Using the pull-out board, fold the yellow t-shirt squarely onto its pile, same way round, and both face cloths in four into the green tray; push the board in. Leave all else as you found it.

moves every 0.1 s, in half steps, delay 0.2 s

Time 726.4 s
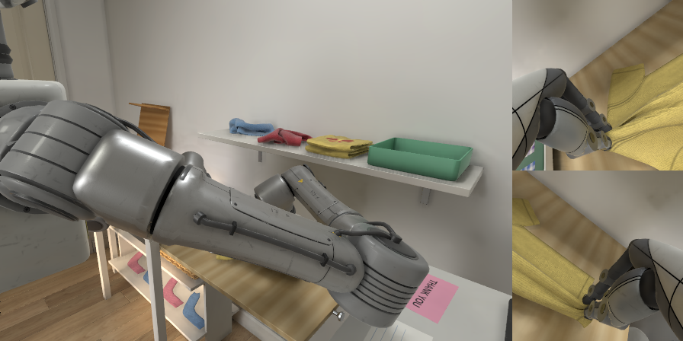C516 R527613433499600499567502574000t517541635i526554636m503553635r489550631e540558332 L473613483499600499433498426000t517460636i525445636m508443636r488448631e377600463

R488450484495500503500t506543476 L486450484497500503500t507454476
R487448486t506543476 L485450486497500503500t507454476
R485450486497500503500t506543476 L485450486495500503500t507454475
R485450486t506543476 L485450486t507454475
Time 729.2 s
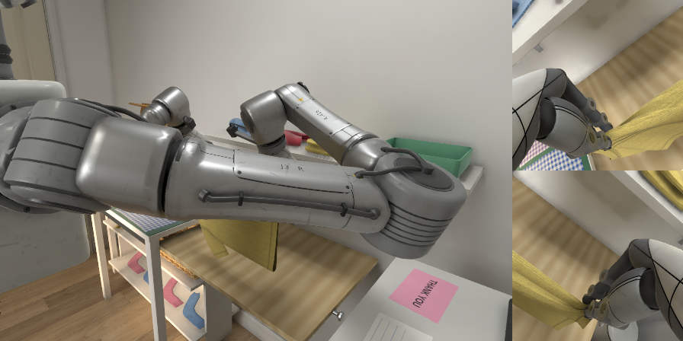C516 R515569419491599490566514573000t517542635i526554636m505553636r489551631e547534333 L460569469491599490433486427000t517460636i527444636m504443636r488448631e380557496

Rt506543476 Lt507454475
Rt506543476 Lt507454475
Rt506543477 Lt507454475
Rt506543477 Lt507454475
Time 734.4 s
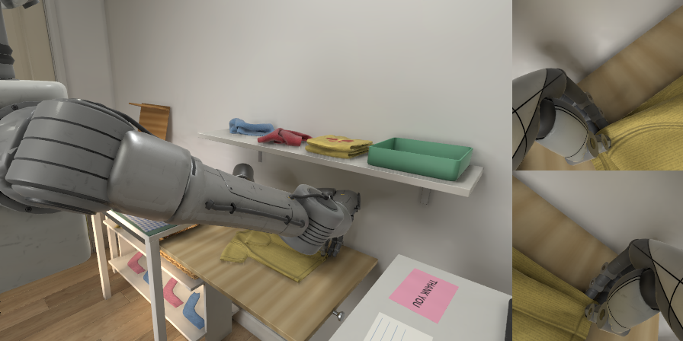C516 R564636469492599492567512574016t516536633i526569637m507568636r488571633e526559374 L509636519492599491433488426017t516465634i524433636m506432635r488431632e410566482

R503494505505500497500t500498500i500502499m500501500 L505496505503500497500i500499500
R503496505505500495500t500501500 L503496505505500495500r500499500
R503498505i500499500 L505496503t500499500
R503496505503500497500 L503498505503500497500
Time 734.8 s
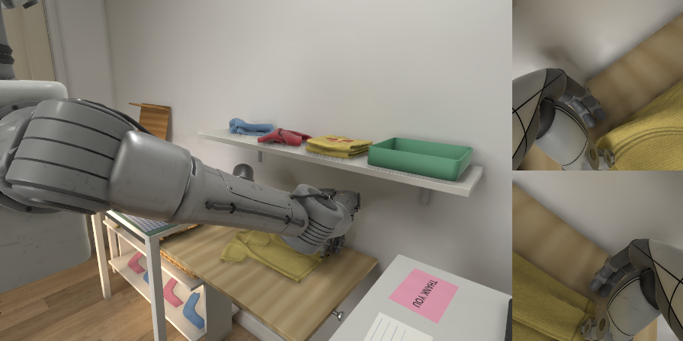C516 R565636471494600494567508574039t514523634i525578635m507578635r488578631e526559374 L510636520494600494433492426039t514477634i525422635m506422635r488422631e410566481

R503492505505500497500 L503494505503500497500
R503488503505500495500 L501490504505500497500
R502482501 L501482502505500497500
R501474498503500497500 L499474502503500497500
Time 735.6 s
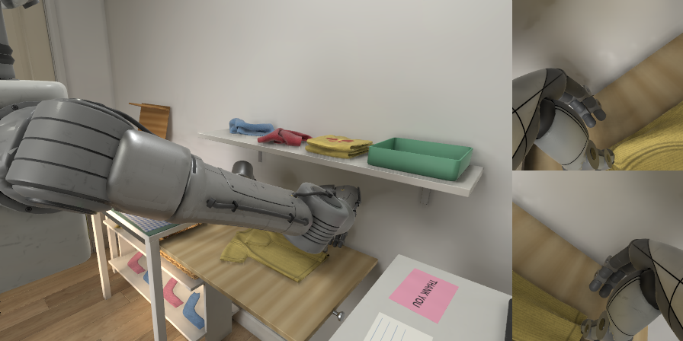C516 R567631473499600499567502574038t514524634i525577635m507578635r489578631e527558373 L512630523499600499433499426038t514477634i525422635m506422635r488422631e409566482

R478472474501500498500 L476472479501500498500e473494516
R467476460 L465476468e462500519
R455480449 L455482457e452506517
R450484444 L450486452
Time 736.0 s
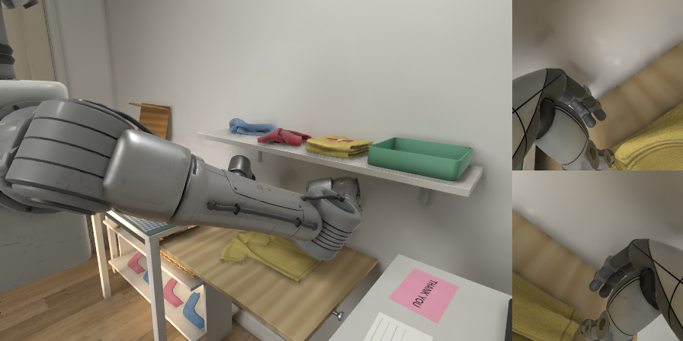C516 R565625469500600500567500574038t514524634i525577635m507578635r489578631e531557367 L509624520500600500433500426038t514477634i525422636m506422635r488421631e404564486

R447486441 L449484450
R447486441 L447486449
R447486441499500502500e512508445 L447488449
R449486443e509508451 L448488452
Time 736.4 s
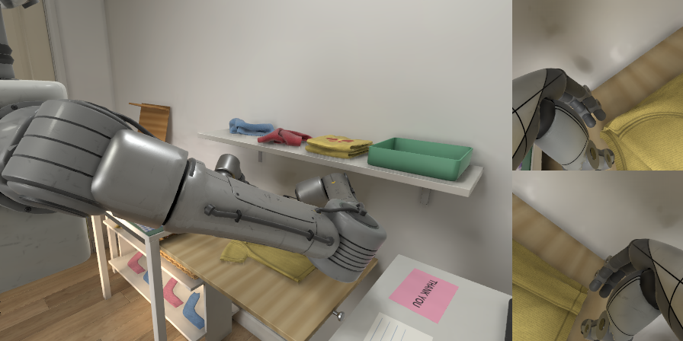C516 R555622458501600500567499574038t514524634i525577635m507578635r489578631e536558353 L499621511501600500433501426038t514477634i525422635m506422635r488421631e393566489

R464490462 L465492466
R486494484 L485496486
hold
R500500500
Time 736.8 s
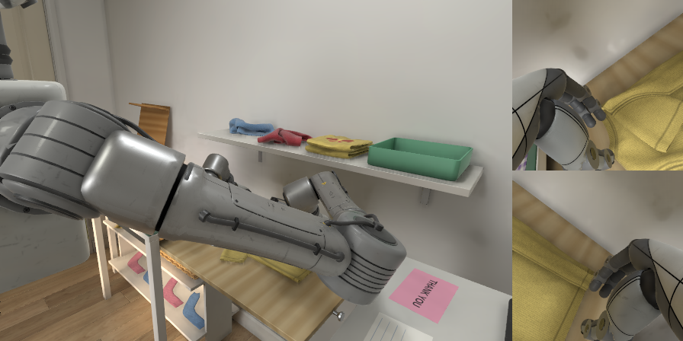C516 R546619449501600501567499574038t514524634i525577635m507578635r489578631e539559342 L491619502501600500433501426038t514477634i525422635m506422635r488422631e384568490

hold
hold
hold
R498496499
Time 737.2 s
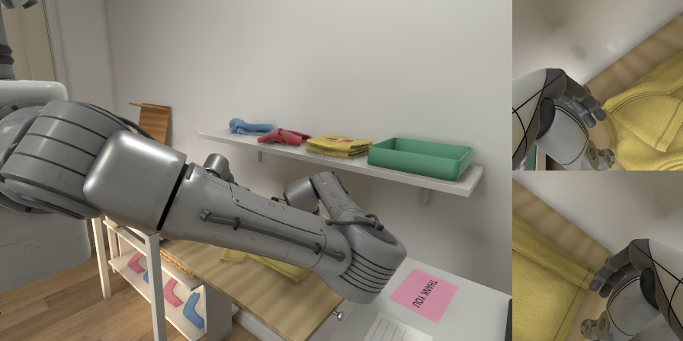C516 R547620449500600500567500574038t514524634i525577635m507578635r489578631e539559342 L491619503500600500433500426038t514477634i525422635m506422635r488421631e384568490

hold
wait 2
R491506494t500503500i500497500m500497500r500497500 L492506475t501497500i500503500m500503500r500503500
R483514487502500499500t501505500i500496500m500495500r500495500 L485516453502500499500t500495500m500501500r500504500
R480520482t500501500i499500500m499500500 L483520440t501483496i499509498m500505499e491524485
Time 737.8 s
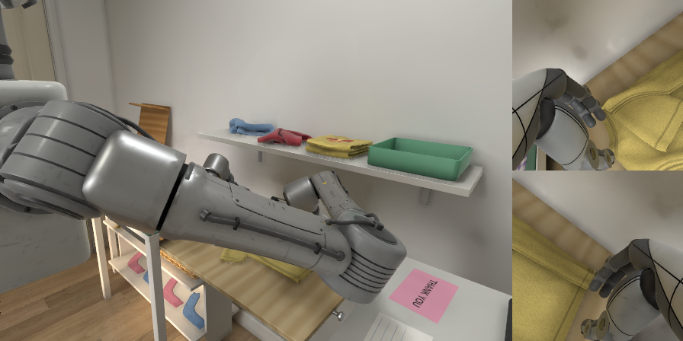C516 R546619449500600500567500574038t514524634i525577635m507578635r489578631e539559343 L491619503500600500433500426038t514477634i525422635m506422635r488421631e384568490

R480518482502500499500t501510498i499495499m500497499 L483520440t500499500i500502500m500503500e493522486
R479518484502500499500t500501500i500499500m500498500 L482520442t500493498i500505499m500503499e495524486
R479520484t500505499i500497500m500498500 L482522442501500498500t499506502i500498501m500500501e496528483
R479520484501500498500t501516496i500491498m500495499 L484520442e496526483
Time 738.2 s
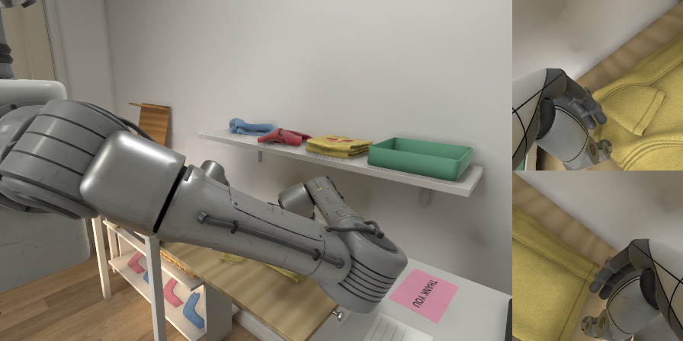C516 R543623446501600501567499574030t515529634i524574635m506575635r489573631e538561340 L488623492501600501433501426022t516466633i524429635m506426635r488425631e382573488

R479518484501500496500t500501500i500499500m500499500 L484520442
R479520484t499493502i501503501m500501501 L482520442502500501500
R479520484502500499500m500502501 L482520442t500501500
R479518486502500499500 L484518442
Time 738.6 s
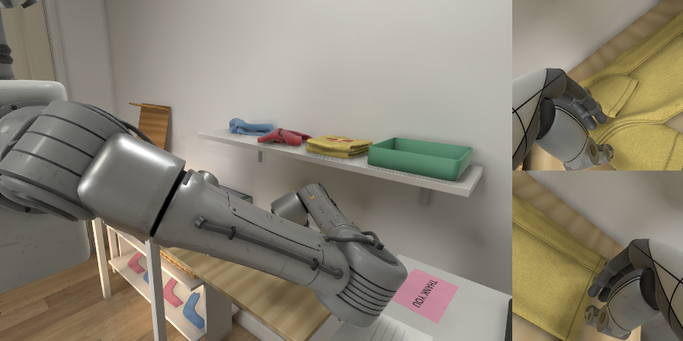C516 R539627443502600502567497574013t517540632i524567634m506570634r489573631e537564337 L485627481502600502433502426028t515471634i524427635m506426636r488425631e380578484

R481520487502500499500 L483522444501500498500
R488528491t500499500 L489530462
R493536494 L492538483e499512489
R497528497 L497528497e501504496
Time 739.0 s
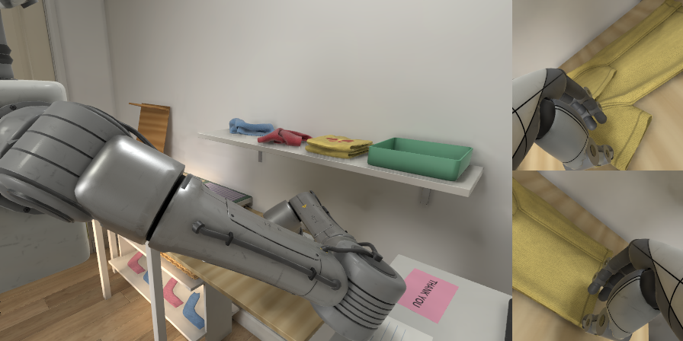C516 R535632440503600504567495574027t515529634i525572635m506572635r489573631e536567334 L481632469503600503433504426029t515472634i524427636m506426636r488425631e379585479

R498516499 L500514500
R498506499 L498508499
R496508499 L499506498
L499504498
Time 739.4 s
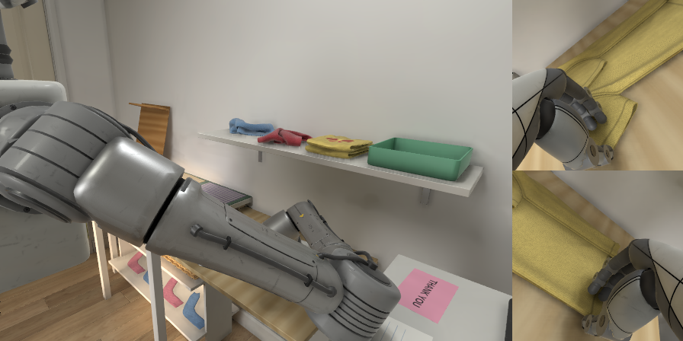C516 R535637440504600504567495574027t515529634i525572635m506572635r489573631e534570334 L481638467503600503433504426029t515472634i524427636m506426636r488425631e378587477

hold
hold
R492504498 Lt500501500m500500499
Rt500502500i500498500m500498500r500498500 Lt500499500i500502500m500503499r500502500
Rt501505500i500495500m500495500r500495500 Lt501495500i500505500m500505500r500505500
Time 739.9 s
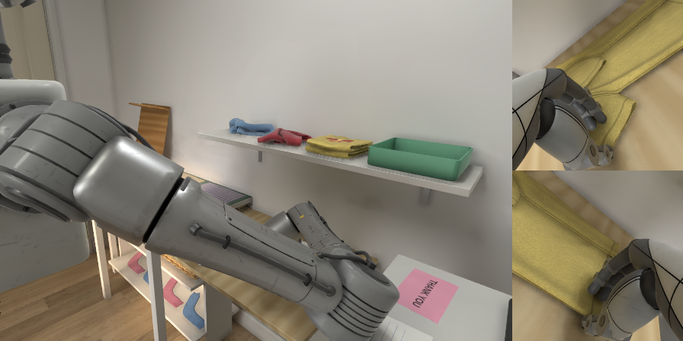C516 R536638440504600504567494574027t515529634i525572635m506572635r489573631e534570334 L481638467503600503433504426029t515472634i524427636m506426635r488425631e378587477

Ri500495500m500495500 Lt501496500i500505500r500505500
Rt501505500i500494500m500495500r500495500 L500504500t501495500i500506500m500505500r500505500
R490506497t501504500i500494500m500495500r500495500 Lt501496500i500506500m500505500r500505500
Rt501504500i500494500m500495500r500495500 Li500506500m500505500r500505500
Rt501504500i500494500m500494500r500495500 L499504498t501496500i500506500m500505500r500505500
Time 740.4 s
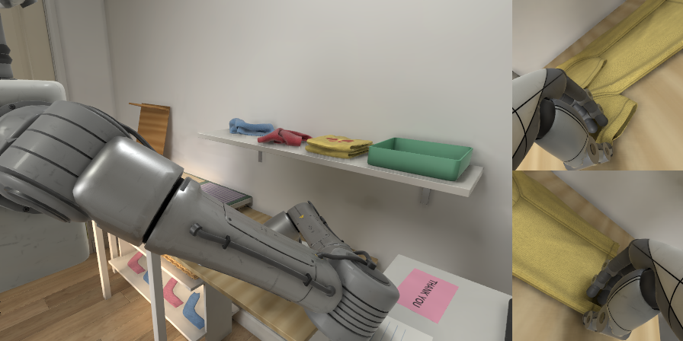C516 R536638440504600504567494574017t516534634i525567636m506567636r489568631e534570334 L481638467503600502433504426020t515469634i524432636m506432635r488431631e378587477

Rt501504500i500494500m500494500r500495500 Lt501496500i500507500m500505500r500505500
Rt501504500i499494499m500494499r500495500 Lt501495500i500507499m500505500r500505500
Rt501504500i499494499m500494499r500495500 Lt501495500i500507499m500505500r500505500
Rt501504500i500495499m500495500r500495500 Lt501495500i500506499m500505500r500505500
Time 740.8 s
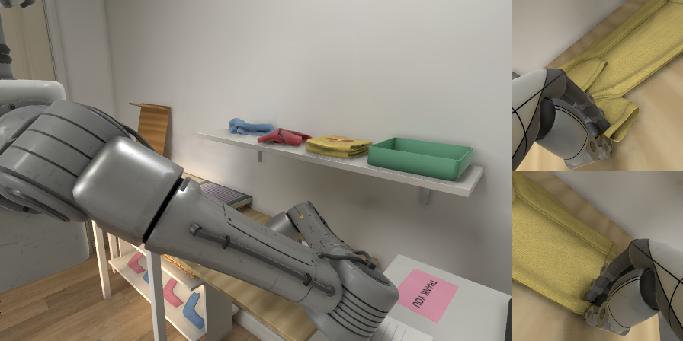C516 R536638440504600504567494574004t517539634i525559636m506560636r489561631e534570334 L481638467503600503433504426010t516465634i525439636m506438636r488438631e378587477

Rt501505500i500495499m500495500r500495500 Lt501495500i500505499m500505500r500505500
Rt501507500m500495500r500495500 Lt501495500m500505500r500506500
Rt501510497i498495498m500496498 Lt500497499i499501499m500501499
Rt503527489i496486494m499491495 Lt502482493i497510496m500505497
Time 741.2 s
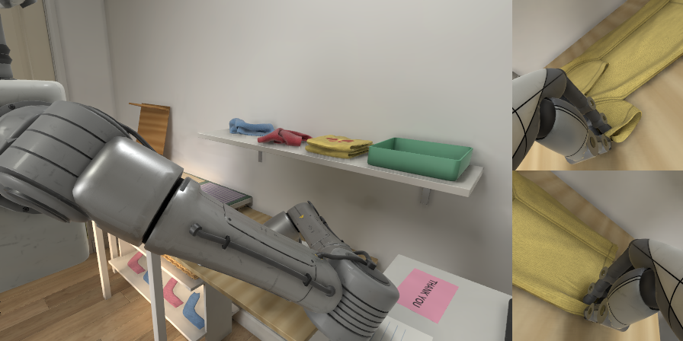C516 R536638440504600504567494574000t517540635i526555636m506555636r489555632e534570334 L481638467503600503433504426000t517461635i525446636m506444636r488444632e378587477

Rt505540479i493478489m499487492 Lt504468486i495518492m499509495
Rt506543476i492475487m499486492 Lt506459478i494524488m499512494
Rt506541477i491476488 Lt505460479i493524488
Rt505540478m501490494 Lt505462479
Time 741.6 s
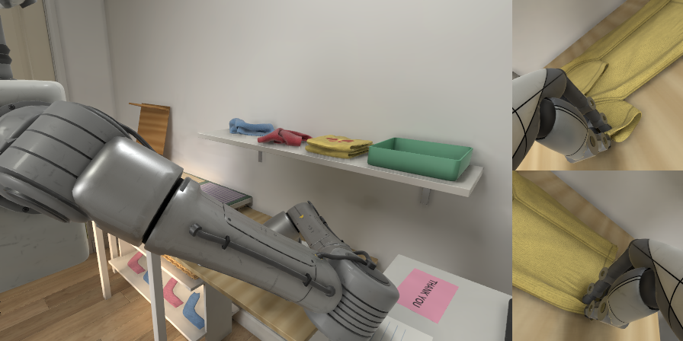C516 R536638440504600504567494574000t517544635i527554636m505551635r489552631e534570334 L481638467503600503433504426000t517459634i525446636m506448634r488448632e378587477

Rt505540478m500489494 Lt505462479
Rt505540478 Lt505462479
Rt505539478 Lt505462479
Rt505539478 Lt505462479i492526487
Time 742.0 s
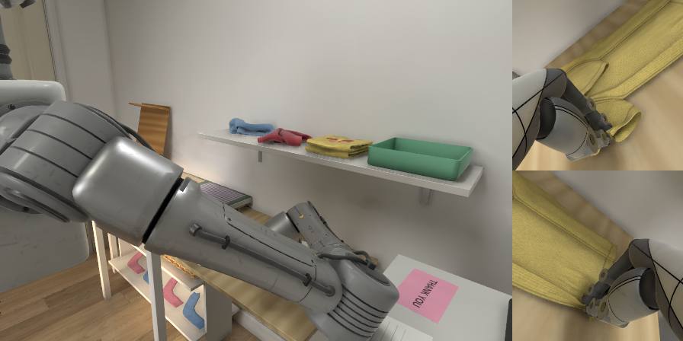C516 R536638440504600504567494574000t518546634i527555636m507551635r489551631e534570334 L481638467503600503433504426000t518456634i526445636m505454632r488448632e378587477

R490506497t505539478 L498500499499500502500t505462479
R492502498497500503500t505539478 L500488500497500503500t505462479
R492496500495500505500t505539478 L503476503497500503500t505462479
R495490503494498507500t505539478 L510468509497500505500t505462479
R503488505495498505500t505539478 L512466516495500505500t505462479
R505488505495500505500t505539478 L516466519495500505500t505462479
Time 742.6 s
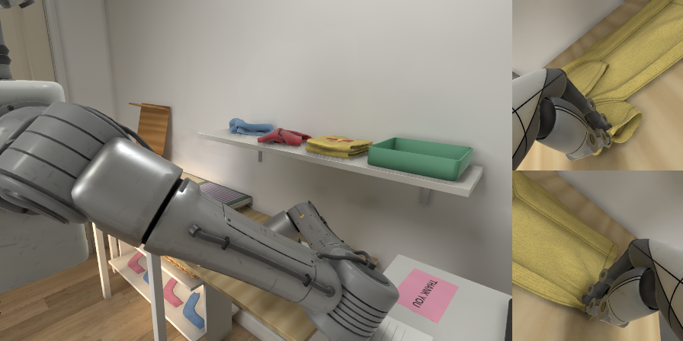C516 R535638439503600502567496574000t518546634i527555636m507551635r489551631e534570335 L481636467501600501433502426000t518456634i526445636m505454632r488448632e379587478

R503488505495500505500t505539478 L517468521495500505500t505462479
R503488505495500505500t505539478 L521470524495500505500t505462479e527470517
R505490505495500505500t505539478 L524474529495500503500t505462479e527470517
R506490508495500505500t505539478 L526478534495498503500t505462479
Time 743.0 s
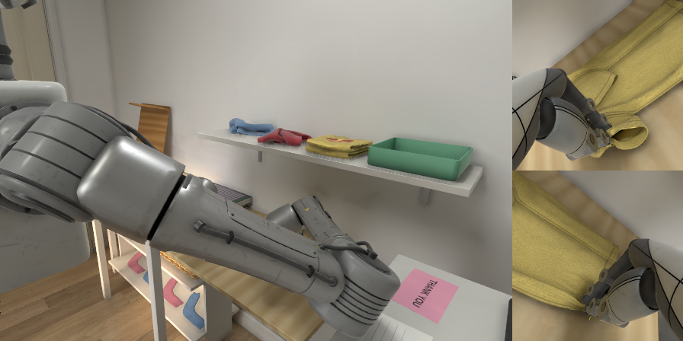C516 R536635441499600498567502574000t518546634i527555636m507551635r489551631e535567337 L484630471498600497433496426000t518456634i526445636m505454632r488448632e383582481

R508492510495500505500t505539478 L528482534495498505500t505462479
R506494510495500505500t505539478 L530484537495500505500t505462479
R508494508495500505500t505539478 L530486537497500503500t505462479
R508496508495498505500t505539478 L530492537497500503500t505462479
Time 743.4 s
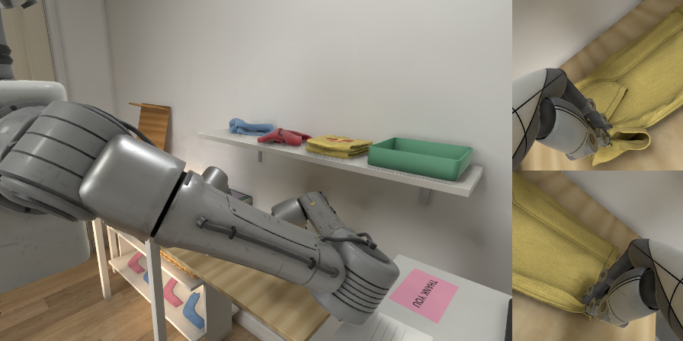C516 R537634442495600494567507574000t518546634i527555636m507551635r489551631e536565340 L490625477494600493434491426000t518455634i526445636m505453632r488448632e389577484

R508498508495498505500t505539478 L530496537495500503500t505462479
R506500508495500505500t505539478 L530502537495498503500t505462479
R506498510495500503500t505539478 L528506534495498503500t505462479
R506500508495500503500t505539478 L527508532497500503500t505462479
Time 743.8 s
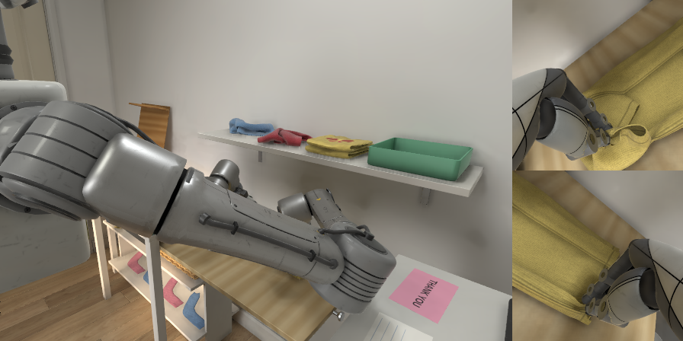C516 R539633444492599490566513574000t518546634i527555636m507551635r489551631e536563344 L496623485491599490434487426000t518455634i526445636m505453632r488448632e395573485

R506502508495500505500t505539478i491475487 L525512531497500503500t505462479e536482495
R505504505495500505500t505539478 L522516526495500505500t505462479
R503504505495500505500t505538478 L519520523495500505500t505462479
R503506505495500505500t505538478 L515524520495500503500t505462479
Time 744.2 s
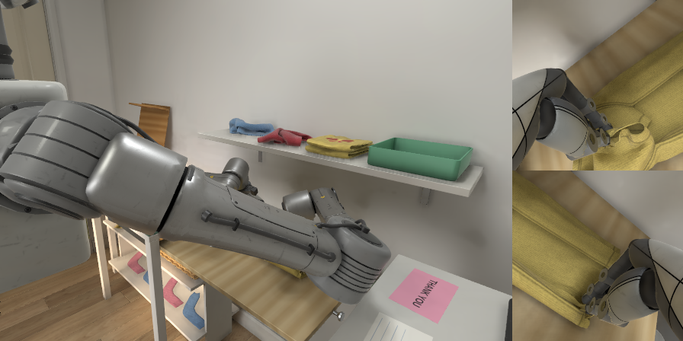C516 R540633446488598486565518574000t518547634i527555636m507552636r489551631e536563347 L502625492488598487435482426000t518455634i526445636m505453632r488448632e402570484

R503506505497500505500t505538478 L512526516497498503500t505463479
R501508502497500503500t505538478 L508528510497498503500t505463479
R500508500495498503500t505538478 L505526505497500503500t505462479
R498504499t505538478 L499516502498500501500t505462479
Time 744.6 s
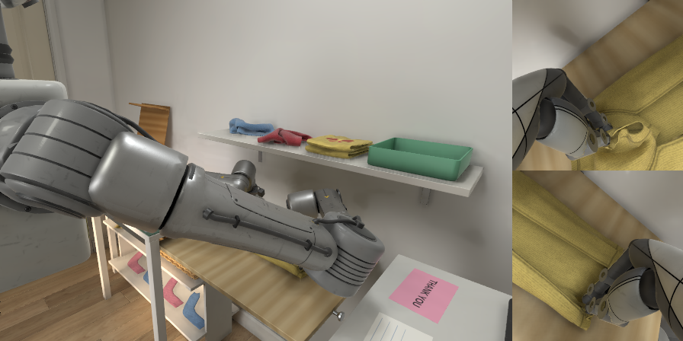C516 R541635447485597483565523573000t518547634i527555636m508552636r489551631e535562351 L506630496484597482436476427000t518455634i526445636m505453632r488448632e407568482

Rt505538478 Lt505463479
Rt505538478 Lt505463479
Rt505538478 L498498499t505462479
Rt505538478 Lt505462479
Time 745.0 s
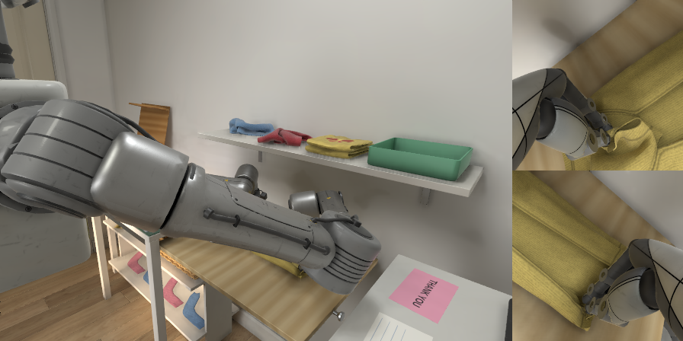C516 R541636447483597480564526573000t518547634i527555636m508552636r489551631e534563352 L507634497483597480437474427000t518455634i526444636m505453632r488448632e410569480

Rt505538478 Lt505463479
R498500499t505538478 Lt505463479
R498500499t505538478 Lt505463479
R498500499t505538478 Lt505462479
Rt505538478 Lt505462479
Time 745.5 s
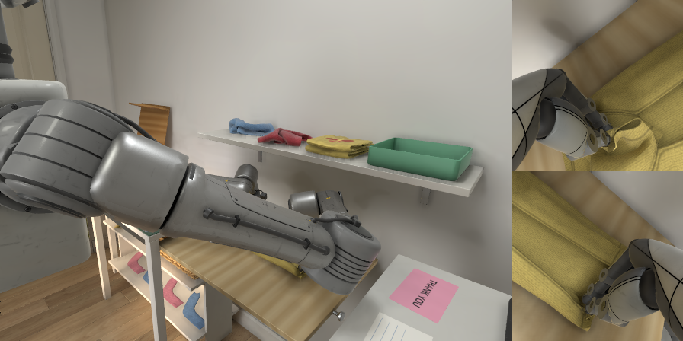C516 R541636447484597481564525573000t518547634i527555636m508552636r489551631e534563352 L507634497483597481436474427000t518455634i526444636m505453632r488448632e410569480

Rt505538478 Lt505463479
Rt505538478 Lt505463479
R501498502t505538478 L500498500t505463479
R508498510502500499500t505538478 L503500505502500499500t505463479
R512498516t505538478e492506516 L504500507503500497500t505463479
R514498516503502497500t505538478e490508514 L504500507503500497500t505463479
R514498516505500497500t505538478 L506500508503500497500t505462479
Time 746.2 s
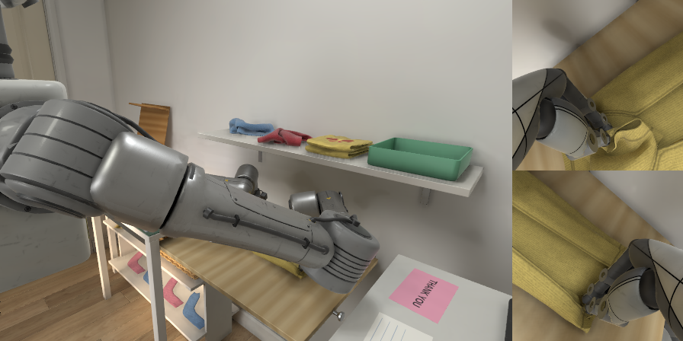C516 R542636448484597481564525573000t518547634i527555636m508552636r489551631e534563353 L507634497483597481436475427000t518455634i526444636m505453632r488448632e410569480

R514498516505500495500t505538478 L506498508505500495500t505462479
R509498513t505538478 L504498507t505463479
Rt505538478 Lt505463479
R500496500t505538478 Lt505462479
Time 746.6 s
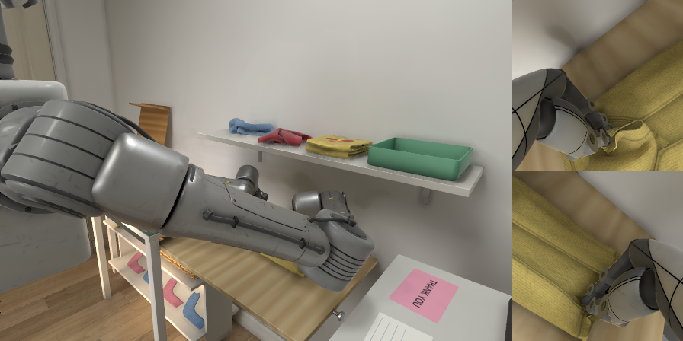C516 R546636452486598484564522573000t518547634i527555636m508552636r489551631e533564355 L509635499486598484436478427000t518455634i526444636m505453632r488448632e411569479

Rt505538478 Lt505462479
Rt505538478 Lt505463479
Rt505538478 Lt505463479
Rt505538478 Lt505462479
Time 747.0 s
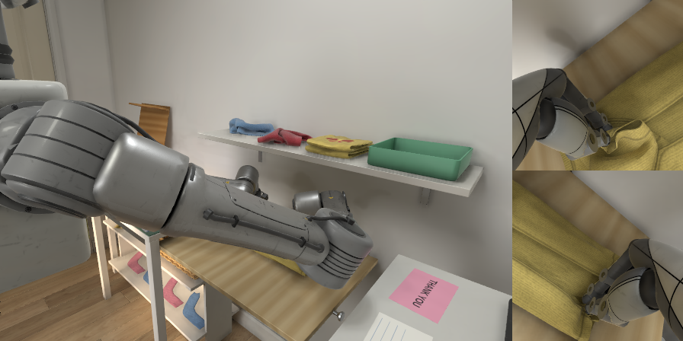C516 R547636453486598484565521573000t518547634i527555636m508552636r489551631e533563356 L509635500486598484436479426000t518455634i526444636m505453632r488448632e411569479

Rt505538478 Lt505462479
R498498499502500499500t504533482i493478489m498491494r500502500 L498498499502500499500t504467482i493522489m500502498r500498500
R499496502505500495500t500511494i497495497m499504498r500512501 L501496502505500495500t501487493i498504498m500491502r500488501
R501496504506500493500t497487500i500514500m501518500r500523501 L503496503506500493500t497512500i500486499m501478503r500478500
R503496505508500494500t496477501i500520500m501526503r500525501 L503496505506500493500t496523501i499484499m501473504r500475501
R503496505508500494500t496474501i499521499m499520500r500514499 L503498505508500494500t496526502i498480499m501482502r500486499
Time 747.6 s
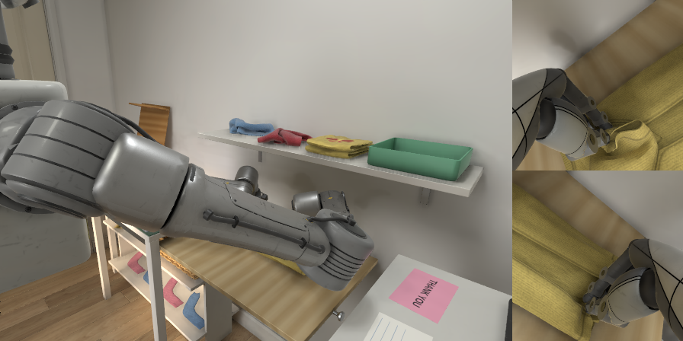C516 R547636453488598486565518574000t518548633i526558636m507555635r489559632e533563355 L510635500488598487435482426000t518454633i527442636m505448632r488441632e410569479

R503496503508500494500t498486500i499511499m499509499 L503498505508500494500t498513501i499488500m500490501
R503496505508500494500t499496500i499503500m499501499 L503496503508500494500t500502500i499495500m500496500
R503498505508500494500t500501500i500499500 L503496505508500494500
R501496504506500493500i500499500 L503494505508500494500
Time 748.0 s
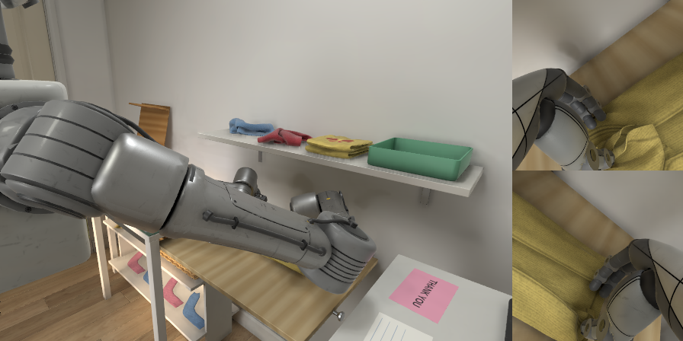C516 R548636455492599492566511575040t514523634i525579635m507578635r488578631e533564354 L511634502493599491435489425039t514478634i525422635m506424636r488422631e409571479

R501492502506500493500 L501492504506500493500
R501486502505500495500 L501488504505500495500
R502482501505500495500 L501482504505500495500
R502474501 L501474502
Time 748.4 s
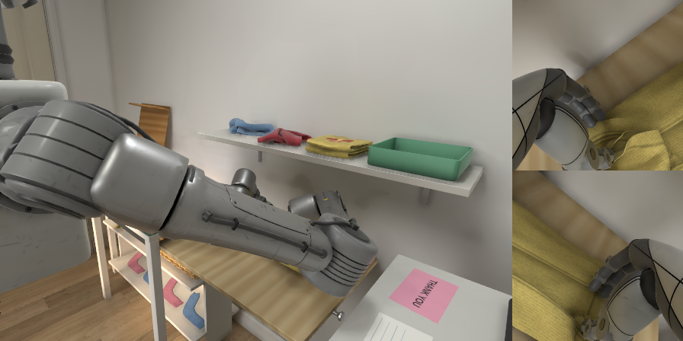C516 R549635456497600496566505575038t514524634i525578635m506578636r488578631e533564353 L512633503497600496434495425037t514476634i525422635m506423636r488422631e408572479

R502470501503500497500 L499470502503500497500e499486510
R501468498 L495468503
R501470496502500499500 L491470504502500499500
R503472490502500499500 L482474506
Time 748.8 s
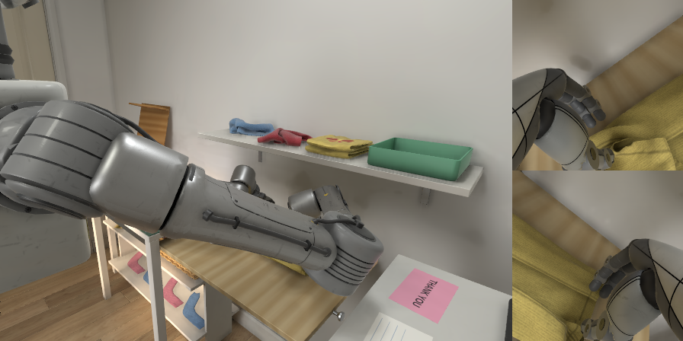C516 R550630456499600499566501575038t514524634i525578635m506578636r488578631e535562351 L513629504499600499434499425037t514476634i525422635m506422636r488422631e407570481

R506474483 L471478509
R506476477 L462480511501500498500
R507478473 L455480513
R508480471 L453482515
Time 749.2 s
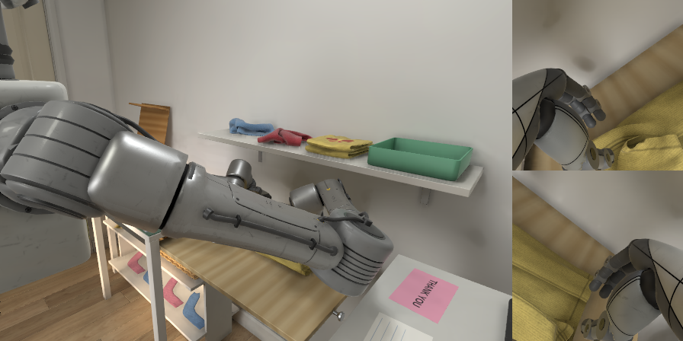C516 R551625454500600500566500575038t514524634i525578635m506578636r488578631e537560348 L509624506500600500434500425037t514476634i525422635m506422636r488422631e403569484

R508480469 L451484514
R508480471 L451484514
R508480471 L451484514e460488519
R506484477 L462486511
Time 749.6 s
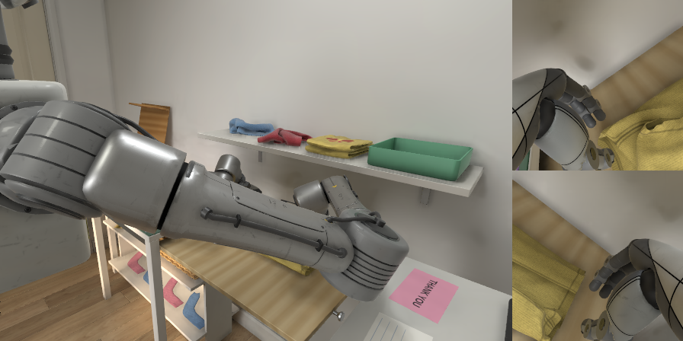C516 R553621448500600500566500575038t514524634i525578635m506578636r488578631e539558342 L499620509501600500434501425037t514476634i525422635m506422636r488422631e393568488

L480490505
hold
hold
hold
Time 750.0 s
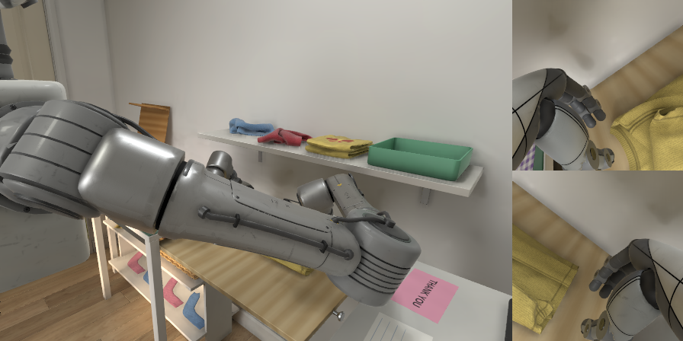C516 R554619444500600500566500575038t514524634i525578635m506578636r488578631e541556338 L493618511501600500434501425037t514476634i525422635m506422636r488422631e386567491

Lt500502501i501497501m500499500
Lt497516502i501479499m500488500r500495500
Lt494538497i501456490m501470496r500482500
Lt493550486i499451482m500448484r500455490
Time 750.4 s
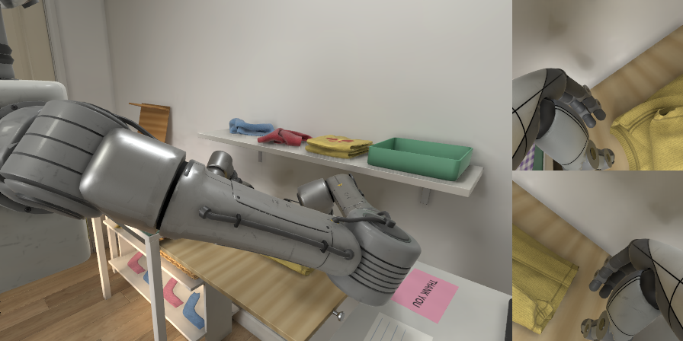C516 R554619444500600500566500575038t514524634i525578635m506578636r488578631e541556338 L493618511500600500434500425041t514478635i525419636m506421636r488422631e386567491

Lt495544480i499463481m500455481r500448482
Lt497526484i499479486m500468482r500459479
Lt498518488i500490492m500486490
Lr500492493
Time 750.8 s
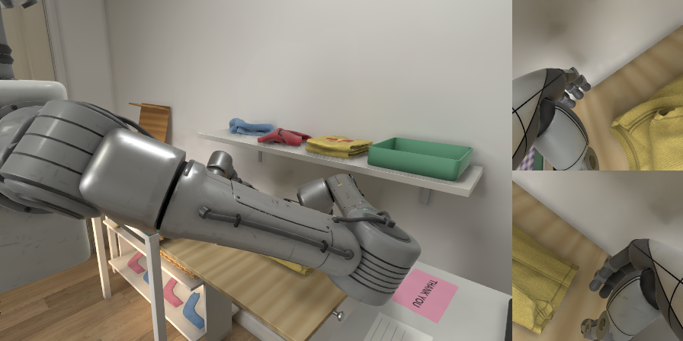C516 R555619445500600500566500575038t514524634i525578635m506578636r488578631e541556338 L493618511500600500434500425104t507522626i525364617m507367619r488370618e386567491

hold
hold
Rm500499500 L499500498500502500500t500501499
R499500496502498501500t500501500i500499500r500498500 L501502488500514500500
R501502490502496501500t500508499i499495499m500497499 L506506479500526500500
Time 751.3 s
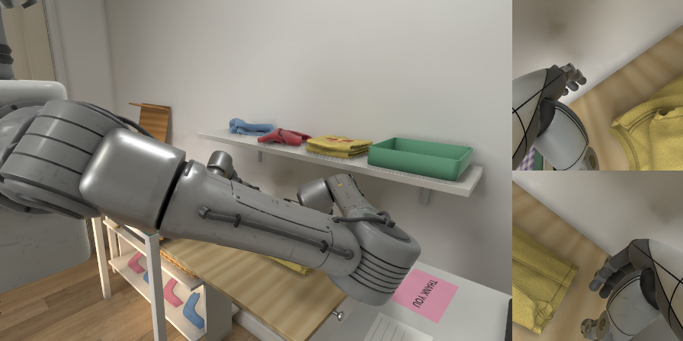C516 R555619445500600500566500575038t514524634i525578635m506578636r488578631e541556338 L493618511500600500434500425104t506539616i525358612m507357612r488357608e386567491

R501504488502496501500t500501500i500499500m500499500r500499500e497512489 L507508475500532500500
R503504488501496502500t500504500i500498500m500498500 L507508475500534500500
R503506490503496503500t500498500i500501500m500501500 L507508473500534500500
R503504490504496501500t500498500 L507508473500534500500
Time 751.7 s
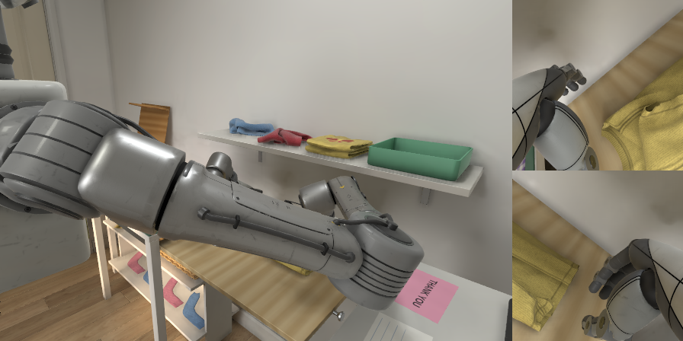C516 R555619443500600501564500576031t515528634i525575635m506575635r489576631e541556336 L495620507500600500423500436104t506539615i525358612m507357612r488357608e385566491

R501506490504496501500i500501500m500501500 L507506473498532499500
R501504488501494502500 L507506473499532498500
R501504488501494502500 L507508473501532498500
R501504490 L507510473500534500500
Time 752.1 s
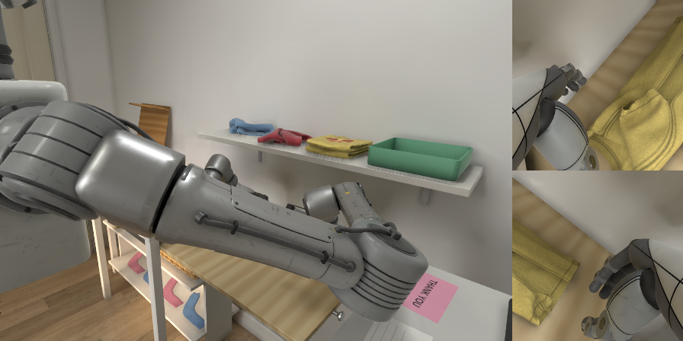C516 R555621442498600503562499578034t515526634i525576635m506576635r489576631e540557333 L496622502500600500410500456104t506539615i525358612m507357612r488357608e384564492

R501504490504496501500 L507508473498534499500
R501504490503496503500 L507508473498532499500e514476508
R501504490503496503500 L507506475500532500500
R501506490501496502500 L507506473500532500500
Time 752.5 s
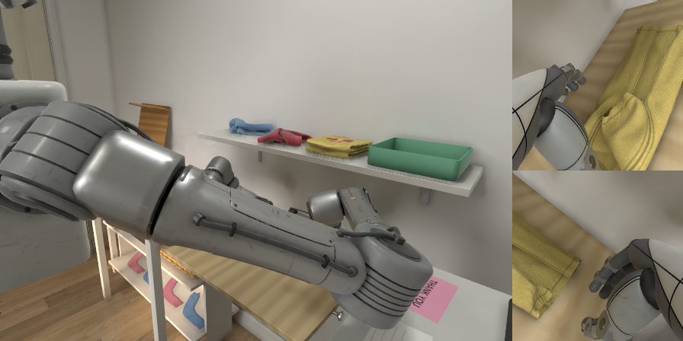C516 R556622439497600504559499580034t515526634i525576635m506576635r489576631e540558330 L498624496500600500402500479104t506539615i525358612m507357612r488357608e385562493

R501506490502496501500 L507508473500532500500
R503504488502496501500 L507508473498532499500
R503502488503494503500 L507508473498534499500
R501504488 L507506473500534500500
